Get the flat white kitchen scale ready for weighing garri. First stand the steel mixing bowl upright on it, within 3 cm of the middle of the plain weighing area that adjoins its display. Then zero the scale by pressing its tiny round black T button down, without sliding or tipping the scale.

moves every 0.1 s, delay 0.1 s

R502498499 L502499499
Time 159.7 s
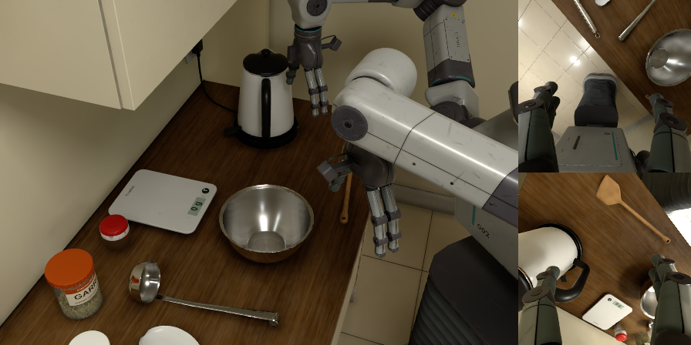C542 R526679521500600500542500409126t500425646i512574647m488574647e609639563 L539654398500600500458500591126t500575645i512426647m488426647e612619342

R503499495501498501500t500506500i500494500m500494500
R504500487502495503500t500512500i500489500m500489500
R506502478503492505500t500511500i500489500m500489500
R508503470504489506500t500509499i500490499m500490499
R509504464505486507500t500507500i500489500m500489500
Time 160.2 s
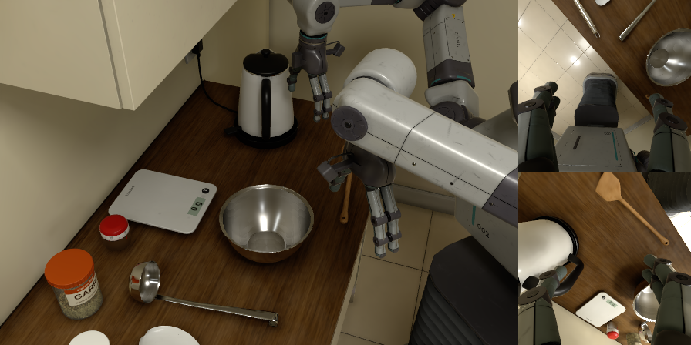C542 R527680516496600502548504412111t500435646i512564647m488564647e608638563 L539654398500600500458500591126t500575645i512426647m488426647e612619342

R510505459505484508500t500506500i500489500m500489500
R511505457505484509500t500506500i500488500m500488500
R511505456505483509500t500506500i500489500m500489500
R511505456505483509500t500507500i500489500m500489500 L502498500
R511506456505483509500t500508500i500489500m500489500
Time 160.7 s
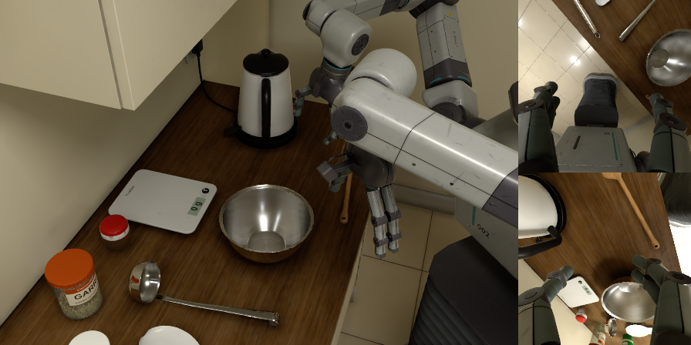C542 R531684494479597510570522432083t500446646i512546647m488546647e603636562 L539654398500600500458500591126t500575645i512426647m488426647e612619342

R511505457505483509500t500509500i500495500m500495500
R511505456506483509500t500509500i500495500m500495500
R510505456506483509500t500509500e478477477
R510506457505483509500t500499500i500499500m500499500e474480477
R509508457505483509500t500505499i500493499m500493499e472481474
